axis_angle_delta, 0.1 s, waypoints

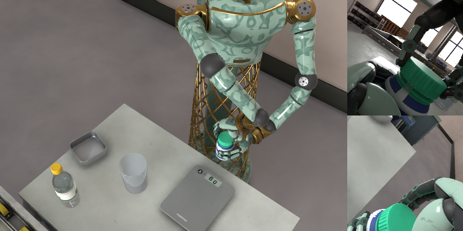R 347 -86 119, 0 0 -100, -70 -71 -1, 44, tips 4 9 104, 20 64 105, 5 67 105. L 343 -94 72, -19 -97 -13, -98 19 -4, 45, tips 13 -12 104, 17 -69 105, 3 -69 105. Camera 1086 -331 1182, -63 6 -78, 10 99 -1

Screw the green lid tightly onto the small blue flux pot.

right position: 0.0 -0.1 -0.1; rotation: -0.04 0.01 -1.00 13.0; gripper: 2.9; thumb: 2.2 3.5 -0.9; index: -0.2 -1.9 -0.5; middle: -0.2 -1.3 -0.4
left position: 0.1 0.0 0.0; rotation: -0.05 -0.15 0.99 1.0; gripper: 2.7; thumb: 0.4 -2.9 -0.6; index: 0.0 1.9 -0.3; middle: 0.0 0.9 -0.3
